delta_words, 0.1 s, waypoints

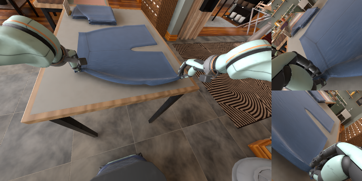R 244 283 274, -1 100 5, -25 -5 97, 0, tips 13 37 102, 20 47 105, 3 48 105. L -207 298 279, -1 100 4, 25 4 -97, 0, tips 16 -36 102, 17 -50 105, 4 -47 104. Base. Head -16 33. Camera 327, 10 84 54, 99 -12 0

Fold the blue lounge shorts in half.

R left 3 up 38 away 14t504522488i496482491m500491495 L left 2 up 18 away 9 tipaway 1t501478489i499521490m500508496 B500500500
